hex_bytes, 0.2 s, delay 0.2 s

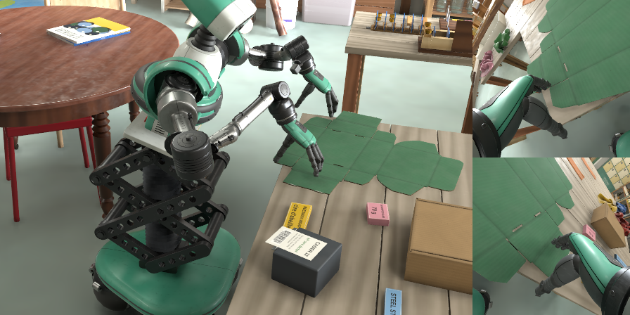R 196 874 1579, -16 99 -5, 96 14 -24, 96, tips 15 -12 123, 21 106 124, 4 105 126, -13 107 122, -28 104 102. L 286 870 1953, -12 99 12, -96 -14 22, 96, tips 15 12 123, 21 -106 124, 4 -106 126, -12 -107 122, -28 -104 102. Base. Camera 1710, 1 48 88, 100 -3 0

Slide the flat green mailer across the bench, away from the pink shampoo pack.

80B9E07A782483393A0008008008008008008008008008008008008008008008007C15CE7B18077DD8B4000800800800800800800800800800800800800800800800800800800
